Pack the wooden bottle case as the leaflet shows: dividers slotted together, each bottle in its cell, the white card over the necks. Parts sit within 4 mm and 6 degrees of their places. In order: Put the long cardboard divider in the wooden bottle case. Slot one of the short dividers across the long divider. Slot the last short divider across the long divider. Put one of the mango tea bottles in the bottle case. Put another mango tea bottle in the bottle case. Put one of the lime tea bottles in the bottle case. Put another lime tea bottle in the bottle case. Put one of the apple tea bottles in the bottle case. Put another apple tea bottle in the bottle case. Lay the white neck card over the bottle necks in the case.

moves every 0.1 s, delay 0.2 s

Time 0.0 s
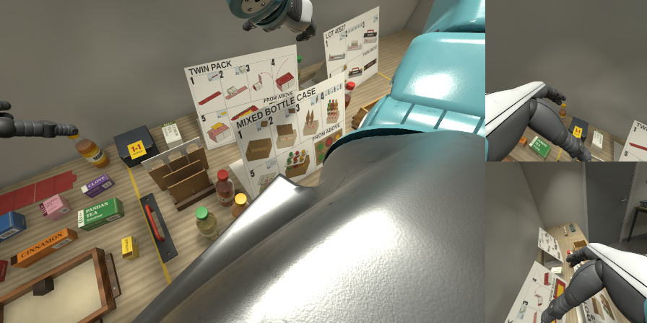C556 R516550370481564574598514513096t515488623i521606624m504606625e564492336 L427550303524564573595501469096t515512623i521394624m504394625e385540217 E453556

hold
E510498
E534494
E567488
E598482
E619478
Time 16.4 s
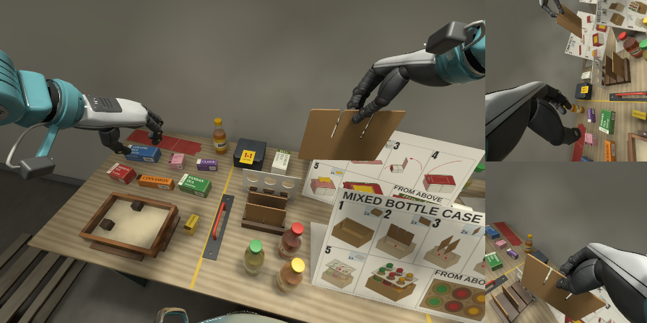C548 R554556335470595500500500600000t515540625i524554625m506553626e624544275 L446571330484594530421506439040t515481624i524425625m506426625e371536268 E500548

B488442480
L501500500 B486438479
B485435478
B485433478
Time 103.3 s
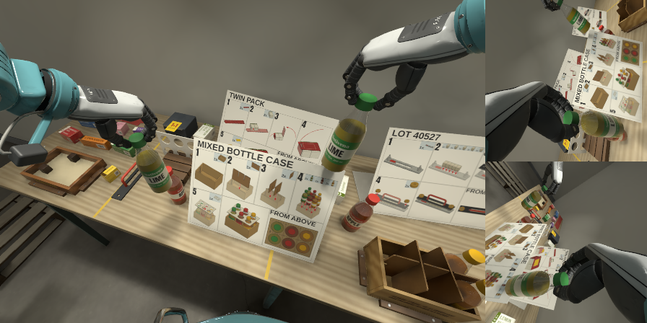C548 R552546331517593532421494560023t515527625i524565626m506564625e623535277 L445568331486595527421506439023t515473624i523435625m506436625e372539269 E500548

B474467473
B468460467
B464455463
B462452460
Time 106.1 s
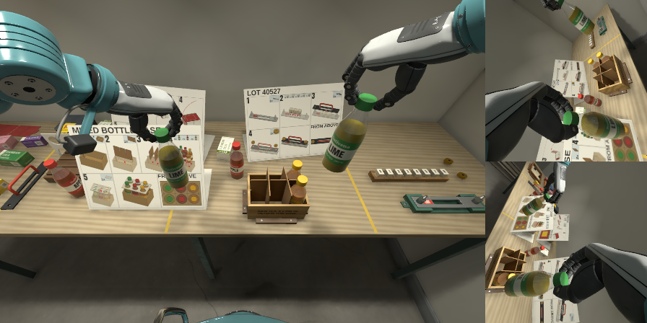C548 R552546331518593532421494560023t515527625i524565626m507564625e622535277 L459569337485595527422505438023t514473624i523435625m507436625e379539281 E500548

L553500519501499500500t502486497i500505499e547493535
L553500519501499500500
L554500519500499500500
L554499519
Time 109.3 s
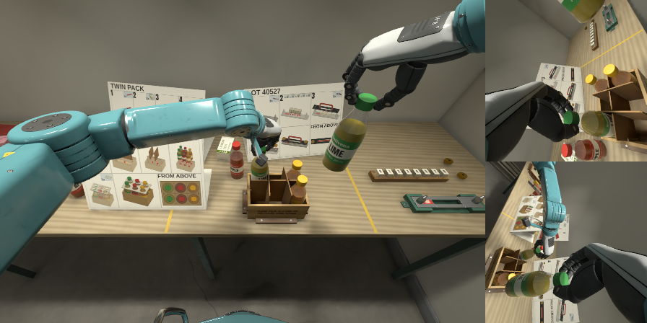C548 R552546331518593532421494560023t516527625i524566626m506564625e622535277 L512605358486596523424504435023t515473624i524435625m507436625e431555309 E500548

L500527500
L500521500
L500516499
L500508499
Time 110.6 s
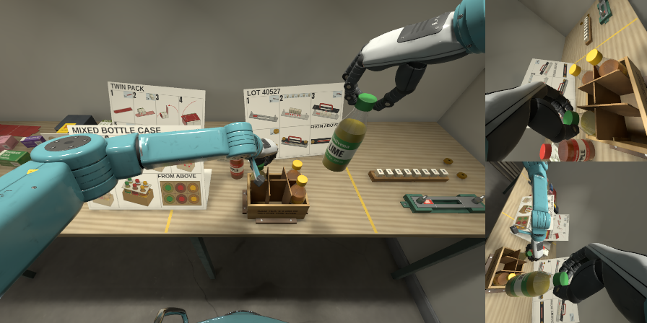C548 R552546331518593532421494560023t516527625i524566626m506564625e622535277 L512619358486596524424505435025t515475625i524434625m506435626e432563307 E500548

Lt500505500i500494500m500493500
Lt500506500i500493500m500490499
Lm500493499
Lm500497500
L500498500i499499500
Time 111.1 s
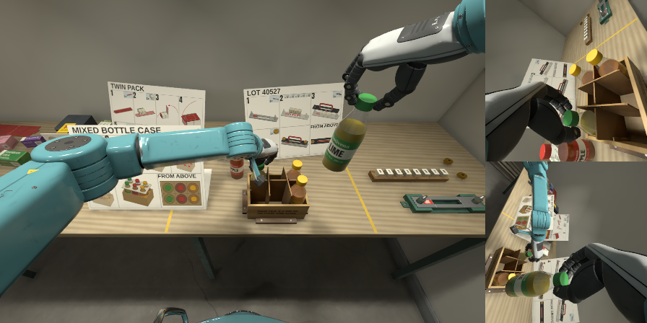C548 R552546331518593532421494560023t516527625i524566626m506564625e622535277 L512619358486596523424505435039t515480624i524427625m506426625e433563307 E500548

L500487500
R497500500 L498475499
R485507503 L492465497
R471516507500501500500 L484461493e480477503
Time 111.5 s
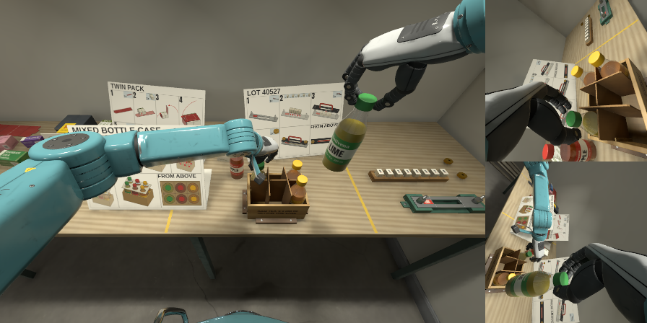C548 R552546331518593532421494560023t516527625i524566626m506564625e622535277 L512614358486596524424505435042t515482624i524425625m507424625e432561308 E500548

R460523511500502500500 L470465488501501501500
R455526512500502500500 L459472484
R453527512500502500500 L454476481
R453527512501502501500 L453476480501501501500
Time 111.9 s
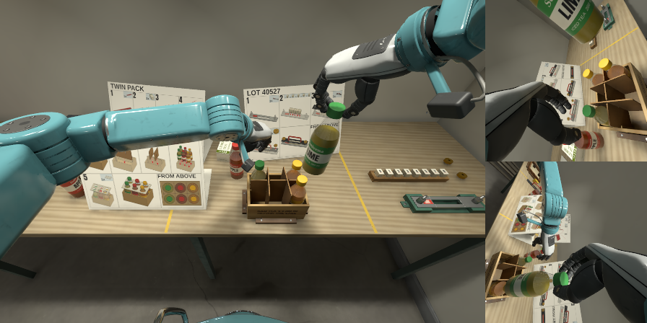C548 R540553335518593532422494562023t516527624i524566626m506564625e616536285 L503601355485596525424505436042t515482624i524425625m507424625e424554308 E500548

R453527512501502501500t500515495 L453477480e453484481
R455527511 L452477481501501501500
R466530508500501500500 L452476481
R479533505 L453477480501501501500
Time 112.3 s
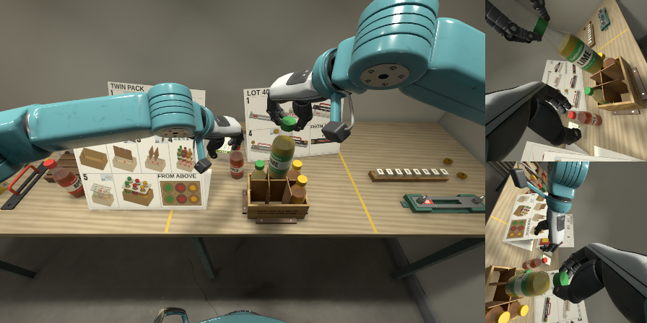C548 R521565340519593531424494564023t515527624i524566626m506564625e602541298 L484591347485595527423506437042t515482624i524425625m507424625e404549302 E500548

R491533502 L454477480
R497528500e502515498 L454477480501501501500
R500517500e503507498 L453476481
L454477481500501501500
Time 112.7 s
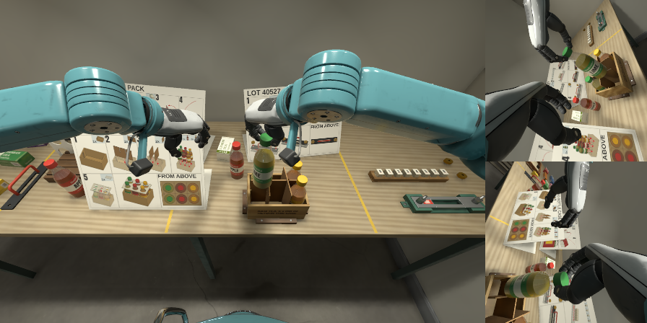C548 R513579342519593531424494565023t515527624i524566626m506564625e593548303 L465581339485595529422506438042t515482624i524425625m507424625e386544290 E500548

L461481484500501501500
L471485488
L484492494
hold
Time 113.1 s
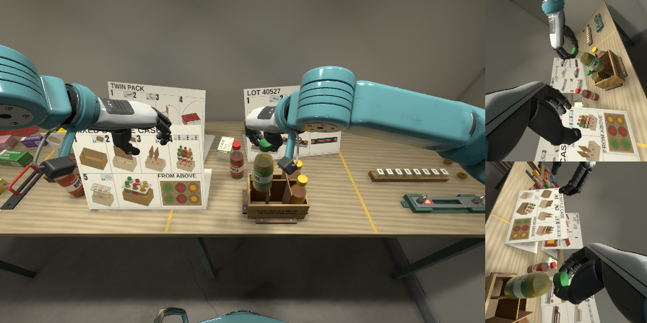C548 R513581342519593531424494565023t515527624i524566626m506564625e594550302 L446572331484594530421506439042t515482624i524425625m507424625e371539269 E500548

hold
hold
L500500500501500500500
hold
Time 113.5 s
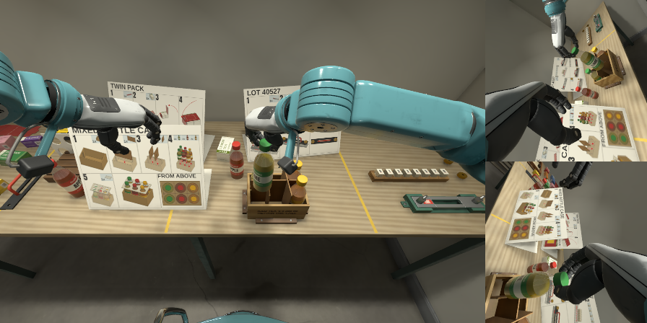C548 R513581342519593531424494565023t515527624i524566626m506564625e594550302 L445571331484594530421506439042t515482624i524425625m507424625e371539268 E500548

L500500499500500500500
R499501500500500501500
R498504502499500503500 L500500500
R498508503499500504500t501514496i499491497
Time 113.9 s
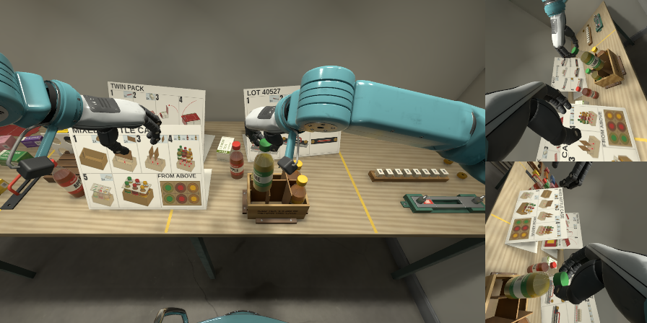C548 R513581342519593531424494565023t515527624i524566626m506564625e594550302 L445571330484594530421506439042t515482624i524425625m507424625e371539268 E500548

R499512502
R500516500
R500519500
R500522500
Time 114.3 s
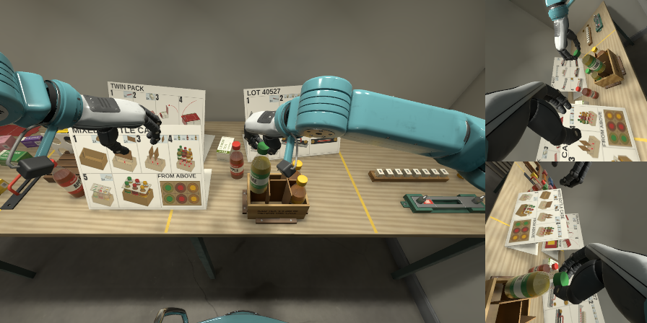C548 R512586343515594530424491565023t515527624i524566626m506564625e594553301 L445571331484594530421506439042t515482624i524425625m507424625e371539268 E500548

R501526500
R502528500
R501527501
R500528500
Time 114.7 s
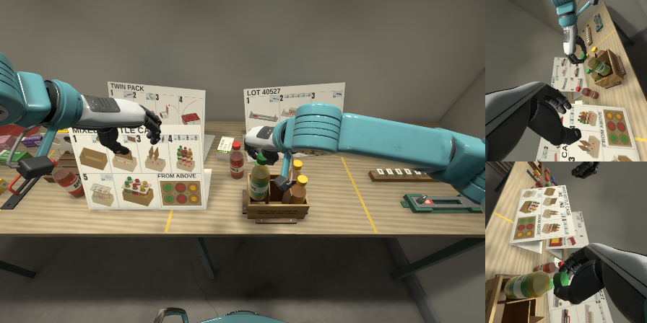C548 R512596343515594530424491565023t515527624i524565626m506564625e595558300 L445571331484594530421506439042t515482624i524425625m507424625e371539268 E500548

R499530499e499513495
R500531499e499513495
R500528500e499513495
R500524500e498512496
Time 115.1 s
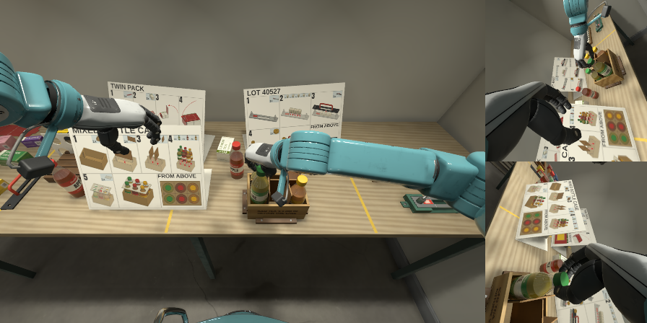C548 R512608343515594530424491565023t515527624i524565626m506564625e595565298 L445571331484594530421506439042t515482624i524425625m507424625e371539268 E500548

R500519500
R500512499
R500505499
hold
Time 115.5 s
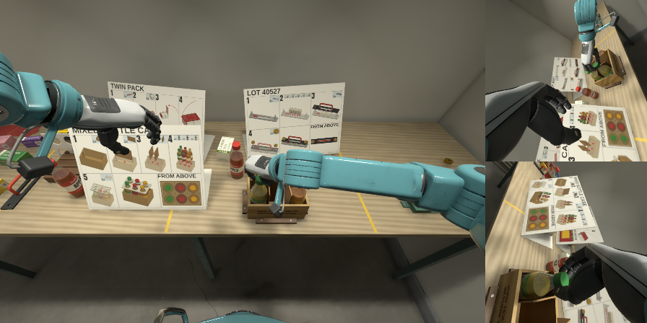C548 R512619343515594530424491565023t515527624i524565626m506564625e595570296 L445571331484594530421506439042t515482624i524425625m507424625e371539268 E500548

hold
R500500500t501507499i499495499m500497499
Rt501500500i500500501m500499500
Rt500499500i500501500m500501500
Rt500499500i500502500m500502500
Rt500498500m500502500
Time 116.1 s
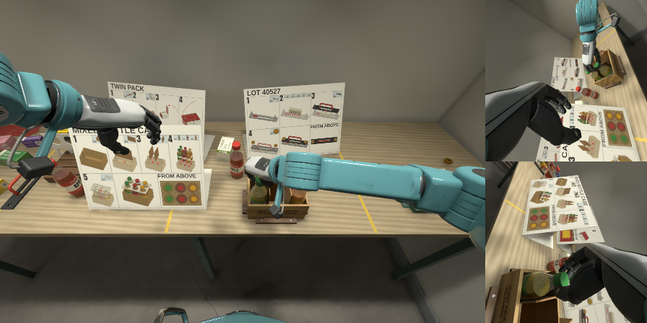C548 R512619343515594530424491565025t515526624i524567626m506565625e595570296 L445571331484594530421506439042t515482624i524425625m507424625e371539268 E500548

Rt500498500i500503500m500503500
Rt500493500i500507500m500509500
Rt500495500i500506499
Rm500505500
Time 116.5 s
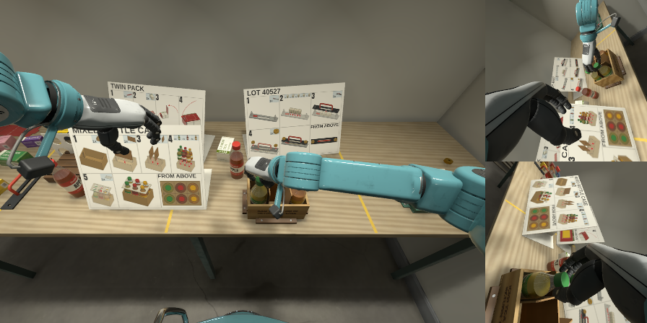C548 R512619343515594530424491565030t515524624i524569626m506568626e595570296 L445571331484594530421506439042t515482624i524425625m507424625e371539268 E500548

hold
hold
hold
R500493500 L491502502500498500500
R500482500 L476507506500495500500
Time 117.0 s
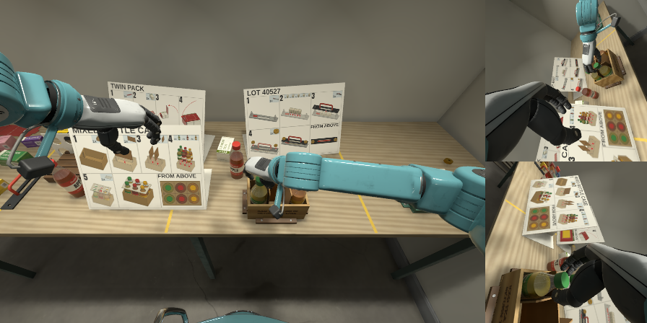C548 R512619343515594530424491565040t515520624i524574625m506575626e595570296 L445571331484594530421506439042t515482624i524425625m507424625e371539268 E500548

R499470503500499500500 L461511510500492500500
R496462508500497499500 L452513512500491500500
R491462519500493499500 L449514514500490501500
R486468531500489499500 L448515514501489501500
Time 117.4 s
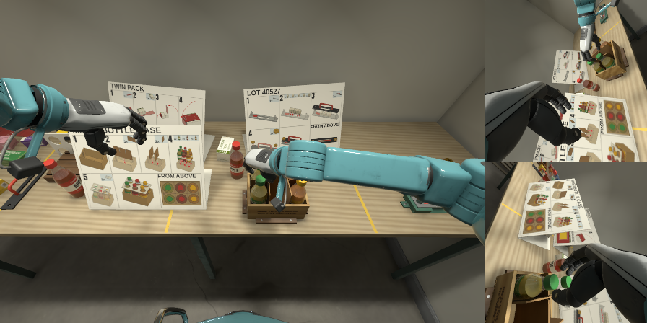C548 R512610344515594531423491564040t515519624i524575625m506575626e595567297 L433574333481594529426506433042t515482624i524425625m507424625e368540262 E500548

R481478541501485499500e481477516 L448514514501489501500
R479489546501483499500 L448514514500489500500
R479499547501482499500 L448514514500489500500
R479506547501483499500 L448515514501489501500
